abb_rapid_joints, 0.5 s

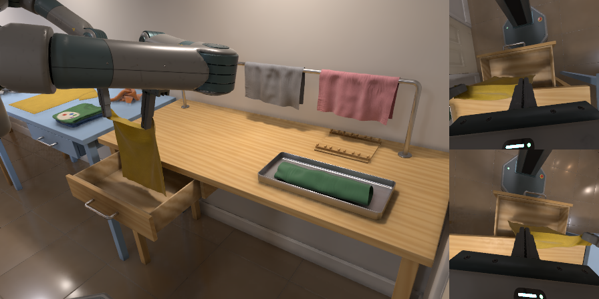R joints 75 36 -82 113 92 -87 76, 494 -107 991, -20 18 -96, 3 98 17, 2. L joints 107 29 -127 112 -68 52 -113, 493 105 990, -21 -18 -96, -3 98 -18, 2. Torso joints 806. Base. Camera -125 -929 1419, 68 55 -48, 60 -80 -8
T_ROB_R: MoveAbsJ [74.6,36.5,-82.2,112.5,91.9,-86.5,75.7], vmax, fine, tool0;
T_ROB_R: g_MoveTo 2.0;
T_ROB_L: MoveAbsJ [107.1,29.2,-127.1,112.4,-68.1,51.9,-112.7], vmax, fine, tool0;
T_ROB_L: g_MoveTo 2.1;
Set_torso [806.4];
Set_base [0.0,0.0,0.0];

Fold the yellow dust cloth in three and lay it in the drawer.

T_ROB_R: MoveAbsJ [74.2,36.4,-82.5,112.5,91.2,-86.2,75.7], vmax, fine, tool0;
T_ROB_R: g_MoveTo 3.5;
T_ROB_L: MoveAbsJ [106.5,29.0,-127.4,112.2,-68.8,51.5,-112.5], vmax, fine, tool0;
T_ROB_L: g_MoveTo 3.5;
